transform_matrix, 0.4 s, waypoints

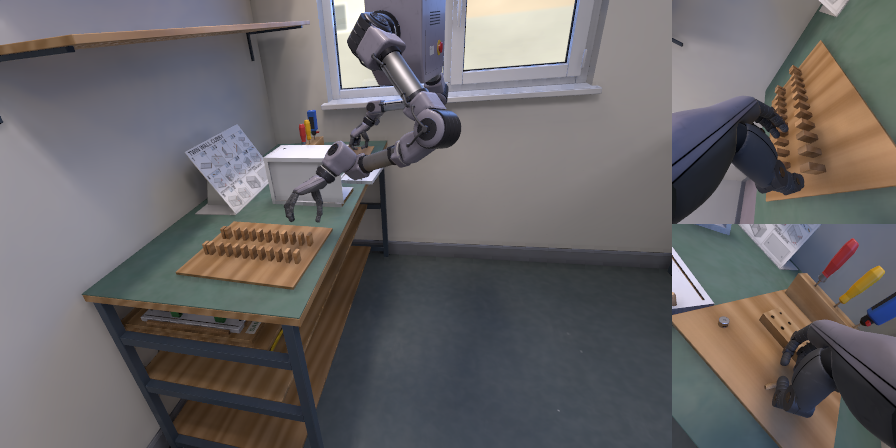R 403 -408 838, 0 -1 -100, 87 49 0, 6, tips 16 31 108, 22 62 109, 5 44 74, -11 40 66, -27 38 59. L 200 446 900, -5 40 -92, -90 -42 -13, 65, tips 15 -6 124, 24 -87 125, 5 -87 125, -14 -86 122, -36 -87 109. Base. Camera -416 1291 1417, 45 -76 -47, -88 -46 -11
right matrix: -0.488 0.873 0.002 0.403 0.873 0.488 -0.006 -0.408 -0.006 -0.001 -1.000 0.838; gripper: 0.006; thumb: 0.016 0.031 0.108; index: 0.022 0.062 0.109; middle: 0.005 0.044 0.074; ring: -0.011 0.040 0.066; little: -0.027 0.038 0.059
left matrix: 0.435 -0.899 -0.048 0.200 -0.818 -0.417 0.396 0.446 -0.376 -0.133 -0.917 0.900; gripper: 0.065; thumb: 0.015 -0.006 0.124; index: 0.024 -0.087 0.125; middle: 0.005 -0.087 0.125; ring: -0.014 -0.086 0.122; little: -0.036 -0.087 0.109
base: 0.000 0.000 0.000

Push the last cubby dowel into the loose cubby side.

right matrix: -0.725 0.689 0.003 0.403 0.689 0.725 0.002 -0.411 -0.001 0.003 -1.000 0.842; gripper: 0.007; thumb: 0.016 0.032 0.108; middle: 0.005 0.044 0.075
left thumb: 0.015 -0.007 0.124; ring: -0.014 -0.087 0.122; little: -0.037 -0.087 0.109
